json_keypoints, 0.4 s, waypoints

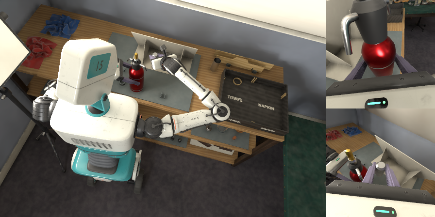R 508 -179 298, 68 41 -61, 52 -86 0, 33. L 468 -86 126, 19 -80 -56, -97 -23 0, 93. Base. Camera -316 -244 1271, 46 -3 -89, 14 -98 10
{"right": {"points": [426.4, -227.8, 370.6, 494.4, -155.8, 297.7, 521.9, -201.3, 297.9]}, "left": {"points": [445.0, 10.4, 193.8, 413.1, -99.1, 126.1, 523.2, -72.9, 126.4]}, "base": [0.0, 0.0, 0.000]}

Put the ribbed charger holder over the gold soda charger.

{"right": {"points": [411.8, -179.7, 461.8, 481.7, -113.6, 389.4, 494.2, -129.8, 389.4]}, "left": {"points": [445.3, 10.6, 193.1, 418.1, -97.8, 125.3, 518.5, -73.9, 125.4]}}
